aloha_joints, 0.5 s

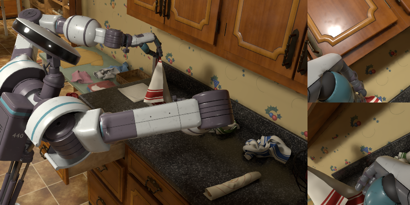R joints -41 139 41 116 130 24 49, 713 18 1107, 0 94 -34, 100 0 0, 46, tips 22 25 153, 30 91 154, 6 91 155. L joints -31 117 66 126 32 -49 82, 749 191 1307, 63 -13 -77, -75 16 -64, 0, tips 24 -50 154, 33 -66 155, 7 -59 153. Torso joints 477. Base. Camera -345 -1147 1957, 56 68 -47, 79 -60 6
[-0.547, 2.050, 1.148, 2.198, 0.557, -0.849, 1.431, 0.00, 0.024, -0.050, 0.154, 0.033, -0.066, 0.155, 0.007, -0.059, 0.153, -0.713, 2.428, 0.712, 2.026, 2.269, 0.414, 0.857, 0.38, 0.022, 0.025, 0.153, 0.030, 0.091, 0.154, 0.006, 0.091, 0.155, 0.477, 0.000, 0.000, 0.000]

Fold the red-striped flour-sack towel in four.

[-0.548, 2.050, 1.148, 2.196, 0.556, -0.847, 1.431, 0.00, 0.025, -0.085, 0.138, 0.028, -0.043, 0.145, 0.007, -0.051, 0.149, -0.746, 2.432, 0.750, 1.987, 2.224, 0.378, 0.889, 0.38, 0.022, 0.025, 0.153, 0.030, 0.091, 0.155, 0.006, 0.091, 0.155, 0.477, 0.000, 0.000, 0.000]
